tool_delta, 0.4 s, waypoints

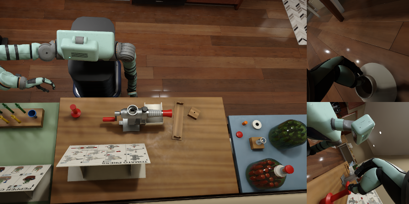R -398 1209 555, 59 79 -16, 79 -54 29, 30, tips 13 18 105, 17 60 105, 4 61 105. L 71 2087 861, -33 94 7, -92 -34 20, 6, tips 13 -31 105, 18 -50 105, 3 -48 105. Base. Camera 2173, 11 92 38, 99 -12 0

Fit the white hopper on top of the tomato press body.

R500500500500500500499t500500500i500500500m500499500 L500503500499500500494t499495500i500507500m500504500 B500500500
